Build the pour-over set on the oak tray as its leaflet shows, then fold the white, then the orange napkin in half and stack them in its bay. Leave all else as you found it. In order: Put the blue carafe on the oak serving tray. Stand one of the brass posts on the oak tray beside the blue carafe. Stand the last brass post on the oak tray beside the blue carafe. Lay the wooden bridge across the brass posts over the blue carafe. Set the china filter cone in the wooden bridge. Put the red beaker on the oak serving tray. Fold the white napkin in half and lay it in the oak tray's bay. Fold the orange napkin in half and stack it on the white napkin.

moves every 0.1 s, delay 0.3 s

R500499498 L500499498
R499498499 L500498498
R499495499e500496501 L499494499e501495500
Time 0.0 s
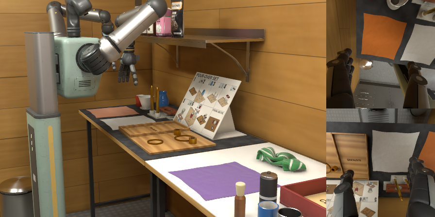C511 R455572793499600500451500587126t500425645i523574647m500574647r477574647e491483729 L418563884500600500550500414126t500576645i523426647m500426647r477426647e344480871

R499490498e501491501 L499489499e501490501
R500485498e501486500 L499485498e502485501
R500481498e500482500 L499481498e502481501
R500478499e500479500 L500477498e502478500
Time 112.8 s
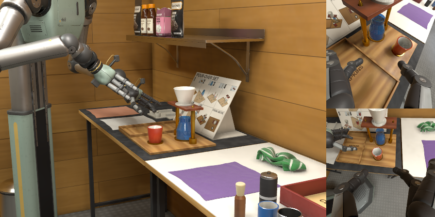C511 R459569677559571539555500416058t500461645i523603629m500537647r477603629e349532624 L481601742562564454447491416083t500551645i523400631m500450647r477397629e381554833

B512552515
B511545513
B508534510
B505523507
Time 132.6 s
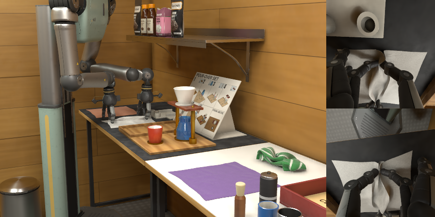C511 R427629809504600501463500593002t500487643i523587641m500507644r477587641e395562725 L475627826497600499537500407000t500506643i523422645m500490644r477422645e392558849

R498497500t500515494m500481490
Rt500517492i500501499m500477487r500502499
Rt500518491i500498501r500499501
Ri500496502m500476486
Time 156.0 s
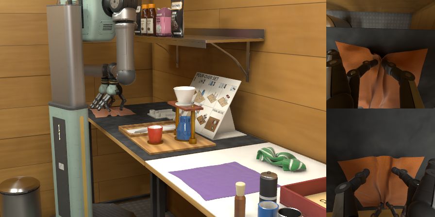C511 R427623857499600504407501463054t500463645i523602629m500535647r477603629e452562769 L409628905499600504593499536007t500511644i523403634m500486646r477403634e352560841

R498500499
R498500498
R497500498
R497501498
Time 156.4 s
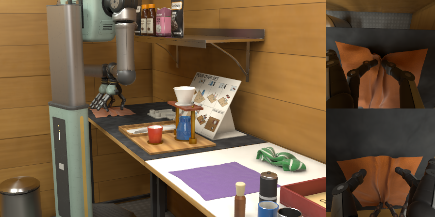C511 R426623857499600504407501463068t500456645i523602629m500542647r477603629e453562769 L409628905499600504593499536007t500511644i523400632m500486646r477403634e352560841

R498501498
R498501498
R497501499
R498502499
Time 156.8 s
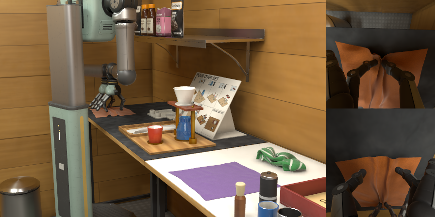C511 R425623856499600504407501463069t500456645i523602629m500542647r477603629e453562769 L409628905499600504593499536007t500511644i523399630m500486646r477403634e352560841

R499502499
hold
hold
R499500500
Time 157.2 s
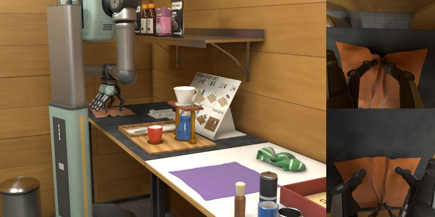C511 R425624856499600504407501463069t500456645i523602629m500542647r477603629e453562769 L409628905499600504593499536007t500511644i523399630m500486646r477403634e352560841

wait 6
R499501500t500503500m500497500
R500502500t500507500m500493500
R500502500t500510500m500490500
R501503500t500512500m500488500
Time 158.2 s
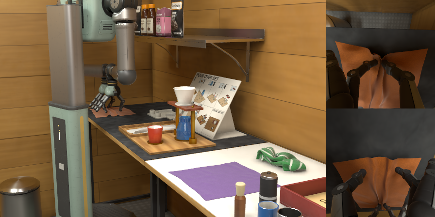C511 R425624856499600504407501463069t500456645i523602629m500542647r477603629e453562769 L409628905499600504593499536007t500511644i523399630m500486646r477403634e352560841

R501504500t500503499m500496499
R501504500t500510498i500497502m500485497r500497502
R501504500t500502500i500500499m500498500r500499500
R501504500t500501500i500501499m500499500r500500499
